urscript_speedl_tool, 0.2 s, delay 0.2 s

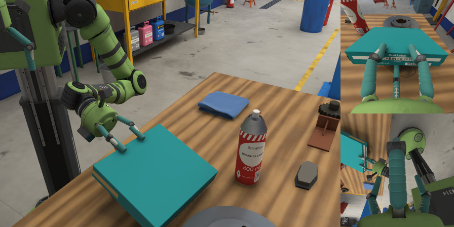R -345 245 575, 0 100 0, -98 0 -20, 102. L -105 456 601, 72 30 -62, -45 -48 -75, 57. Camera 566, -1 52 86, 100 2 0

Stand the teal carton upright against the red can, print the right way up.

speedl(in_tool([0.000, 0.000, 0.000, 0.00, 0.00, 0.00]), a=5) # right
rq_move(0) # right
speedl(in_tool([0.125, 0.053, 0.040, 0.37, -0.59, -0.03]), a=5) # left
rq_move(137) # left
